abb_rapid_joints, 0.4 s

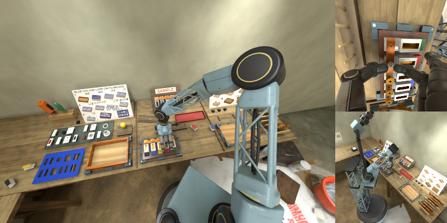R joints -26 48 47 118 -44 46 -124, 288 476 60, -12 -13 -98, -69 -70 18, 12, tips 0 -19 157, 30 96 176, 0 16 160, -30 95 176. Torso joints 539. Base. Head 35 52. Camera 1 253 863, 50 35 -79, 58 -82 0
MoveAbsJ [-25.6,48.3,47.0,117.7,-44.3,45.6,-124.1], vmax, fine, tool0;
g_MoveTo 11.5;
Set_thumb [0.0,-19.3,157.4];
Set_index [30.3,95.5,175.9];
Set_middle [0.0,15.6,159.6];
Set_ring [-30.3,94.5,176.2];
Set_torso [539.4];
Set_base [0.0,0.0,0.0];
Set_head [35.3,52.1];

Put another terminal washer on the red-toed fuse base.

MoveAbsJ [-26.0,49.0,46.2,117.5,-45.0,45.0,-123.7], vmax, fine, tool0;
g_MoveTo 0.0;
Set_thumb [0.0,-16.1,156.0];
Set_index [30.3,95.6,175.9];
Set_middle [0.0,10.3,156.9];
Set_ring [-30.3,94.9,176.1];
Set_base [-0.1,0.0,0.0];
Set_head [35.1,52.1];
